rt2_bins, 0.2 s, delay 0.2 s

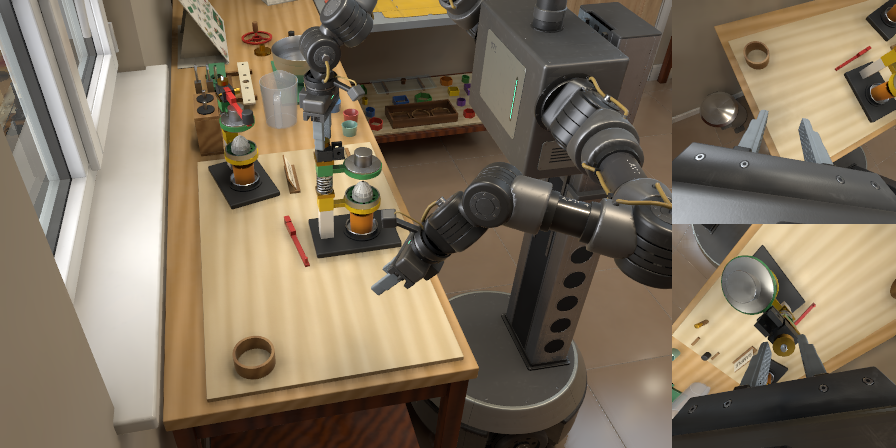R 538 16 303, 0 0 -100, 44 90 0, 38. L 488 414 246, 47 -33 -82, -58 -82 0, 44. Base. Camera 701 1213 1046, -12 -76 -63, -99 17 -2

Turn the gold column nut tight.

0 128 128 128 128 128 128 202 128 128 128 128 128 128 153 128 128 128
